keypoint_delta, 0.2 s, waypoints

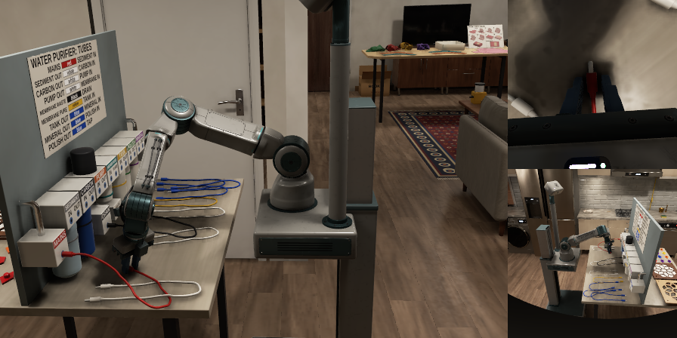R -388 754 1320, -27 94 22, 64 0 77, 24. Base. Camera 768, -1 33 94, 100 4 0

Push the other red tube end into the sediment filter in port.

R500500500515500518484500481 B500500500
